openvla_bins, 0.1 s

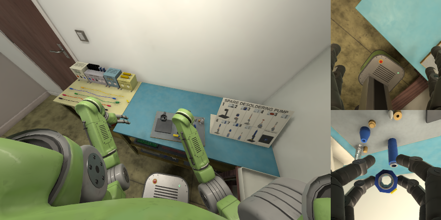R 143 61 723, 27 8 96, -87 -40 28, 29, tips 18 -23 147, 18 23 147, -18 24 147, -18 -23 147. L -305 100 688, 5 43 90, 87 -46 17, 126, tips 18 74 147, 18 -74 147, -18 -74 147, -18 74 147. Base. Camera 807, 0 -58 -82

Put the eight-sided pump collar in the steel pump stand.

122 124 126 120 127 99 60 128 128 128 128 128 128 128 128 128 128 128 128 128 128 128 128 128 128 255 128 128 128 128 128 128 128 128 128 128 128 128 128 128 128
